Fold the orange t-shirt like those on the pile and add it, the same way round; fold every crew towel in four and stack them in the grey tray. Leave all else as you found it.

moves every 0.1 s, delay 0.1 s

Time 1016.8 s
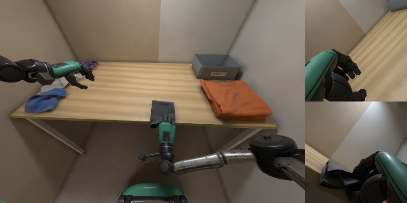C546 R514620326504554584503416554021t515527625i521564626m504564625r488564622l472567609e589580273 L428569344514594531461534415030t515476624i521431625m504431625r487430622l472428609e373534233 E500539

R500502498t500506500i500494500m500495500r500495500l500494500
R500502498t500507500i500493500m500494500r500495500l500494500
R500502498t500508499i500492499m500494499r500495500l500494500
R500502498i500491499m500493499r500494500l500494500
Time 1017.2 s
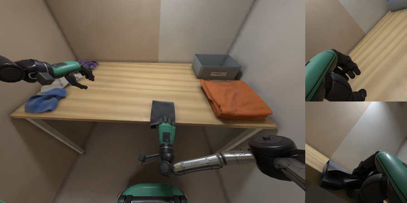C546 R514620325504554584503416554014t515530626i521558627m504559626r488558622l472559609e589580273 L428569344514594531461534415030t515476624i521431625m504431625r487430622l472428609e373534233 E500539

R500502498t500505499i500495499m500493499r500494499l501494500
R500502498m501492499r500493499l501494500
R500502499t502524493i498486495m501493497r500492499l500495500
Rt504540483i498477490m501490494
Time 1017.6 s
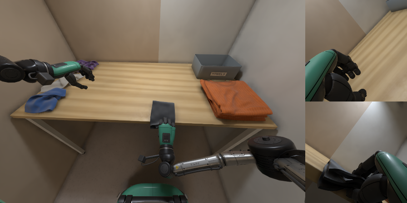C546 R514621325504554584503416554013t515528626i522557627m504555627r487553623l472552610e589581273 L428569344514594531461534415030t515476624i521431625m504431625r487430622l472428609e373534233 E500539

Rt506551472i497470485m501486491r502492496
Rt507548473r502490495
Rr502491496
Rr502492496
Ri497470486
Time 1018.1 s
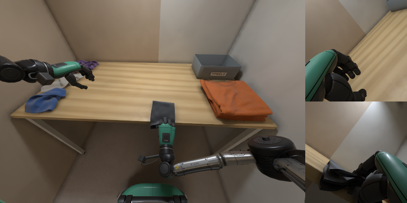C546 R514621325504553584502415553006t515534625i521555627m504556626r487552623l472549610e589581273 L428569344514594531461534415030t515476624i521431625m504431625r487430622l472428609e373534233 E500539

hold
Rt506547474i497470485m501485492r501492496
Ri497470485
Rr501493496
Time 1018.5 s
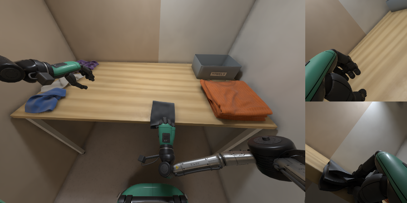C546 R514620325504553584502415553006t515533625i521554627m505556626r488552623l472549610e589581273 L428569344514594531461534415030t515476624i521431625m504431625r487430622l472428609e373534234 E500539

hold
hold
Rr501493497
hold
R501502500498500500500r501494497
